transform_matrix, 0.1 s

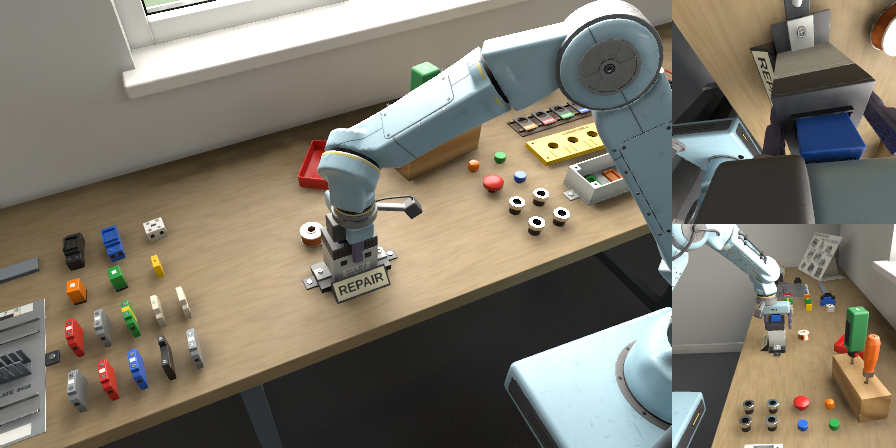R 385 404 74, 0 0 -100, 100 6 0, 71. Base. Camera -157 584 727, 68 -19 -71, -32 -95 -6
matrix: -0.064 0.998 -0.001 0.385 0.998 0.064 0.002 0.404 0.002 -0.001 -1.000 0.074; gripper: 0.071
base: 0.000 0.000 0.000

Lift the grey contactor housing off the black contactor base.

matrix: -0.057 0.998 -0.001 0.385 0.998 0.057 0.002 0.404 0.002 -0.001 -1.000 0.074; gripper: 0.031
